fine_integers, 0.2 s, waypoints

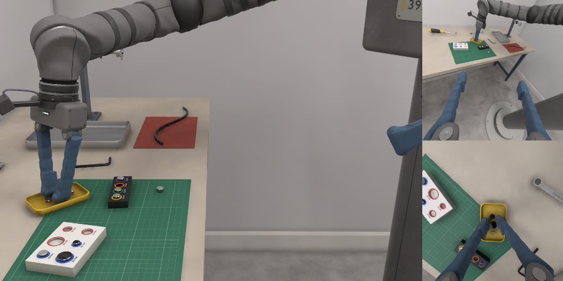R 662 -383 25, 17 4 -98, 19 -98 0, 17. L 397 109 223, 14 -85 -51, -97 -21 9, 124. Camera 947 347 409, -62 -69 -37, -75 67 0
66175,-38281,2530,-30963,-3034,-2748,1688,39718,10948,22266,17951,-13724,9359,12400

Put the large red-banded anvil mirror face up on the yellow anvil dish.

66114,-38298,2281,-30983,-3029,-2746,2289,39729,10941,22259,17951,-13722,9356,12400
